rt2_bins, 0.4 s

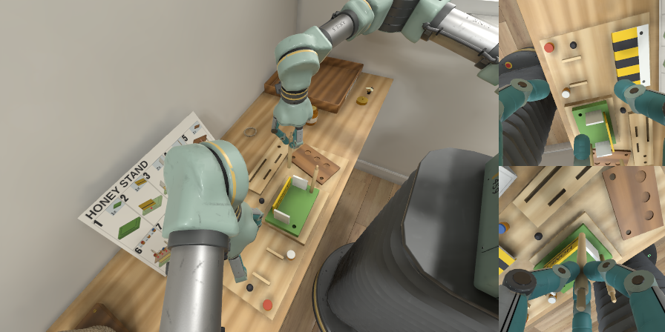R 507 -57 243, 0 0 -100, -94 -35 0, 6, tips 0 -11 146, 9 5 146, -10 6 146. L 459 273 290, 0 0 -100, 96 29 0, 70, tips 0 43 147, 37 -21 147, -37 -21 147. Base. Camera 328 350 728, 39 -46 -80, -84 -54 -10

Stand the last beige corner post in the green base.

0 88 192 143 128 128 128 255 128 128 128 128 128 128 128 128 128 128 128 128 128 128 128 129 128 128 128 128 128 128 128 128 128 128 128 128
